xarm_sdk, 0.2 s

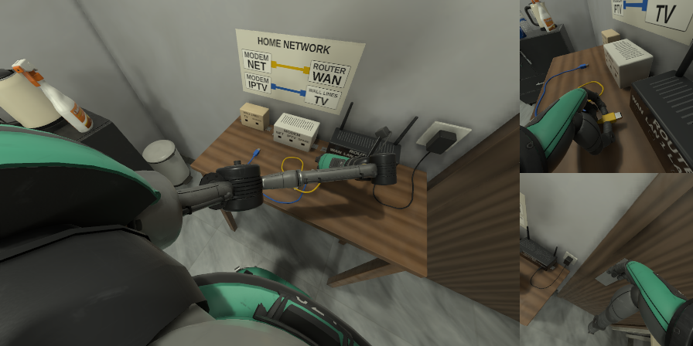R 458 -382 518, 0 0 -100, 100 0 0, 96, tips 15 -12 123, 21 106 124, 4 106 125, -13 107 122, -28 104 102. L 552 27 27, 45 1 -89, 2 -100 0, 4, tips 18 -33 107, 20 -59 109, 6 -45 63, -10 -43 56, -22 -42 51. Base. Head 29 48. Camera 108 37 520, 51 32 -80, 48 -88 -4
right.set_servo_cartesian([457.6, -381.6, 517.7, 180.0, -0.2, 90.1])
right.set_gripper_position(850)
right.move_thumb(14.9, -12.0, 123.1)
right.move_index(21.1, 105.6, 124.2)
right.move_middle(3.9, 106.3, 125.3)
right.move_ring(-12.5, 106.7, 121.6)
right.move_little(-28.2, 104.4, 102.2)
left.set_servo_cartesian([552.5, 26.7, 27.3, -179.8, -26.9, 1.3])
left.set_gripper_position(39)
left.move_thumb(17.8, -32.6, 106.7)
left.move_index(19.6, -58.6, 108.9)
left.move_middle(6.2, -45.4, 62.9)
left.move_ring(-10.4, -42.6, 55.9)
left.move_little(-22.0, -42.1, 51.0)
base.move(0.0, 0.0, 0.0)
head.move(28.7, 48.5)

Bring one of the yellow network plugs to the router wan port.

right.set_servo_cartesian([457.6, -381.4, 517.6, 180.0, -0.3, 90.1])
left.set_servo_cartesian([554.5, 24.8, 24.8, -180.0, -26.8, 1.1])
left.set_gripper_position(0)
left.move_thumb(19.2, -47.2, 98.3)
left.move_index(21.4, -41.9, 98.1)
left.move_middle(6.2, -45.0, 63.2)
left.move_ring(-10.6, -42.9, 55.7)
left.move_little(-21.3, -41.3, 50.7)
base.move(0.1, 0.0, 0.0)
